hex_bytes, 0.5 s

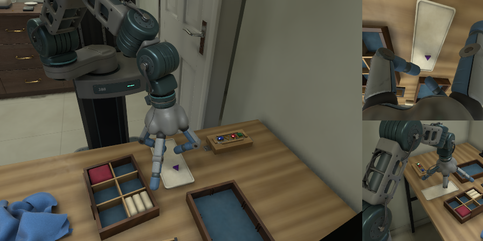R 0 448 452, 14 98 -11, 96 -17 -24, 20, tips 0 -20 127, 124 0 138, 0 20 128, -124 0 138. Camera 512, 4 59 81, 100 -6 0

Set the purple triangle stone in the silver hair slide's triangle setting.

89F84C9E79C18E26E8DEB800800800800800800800800800800800800
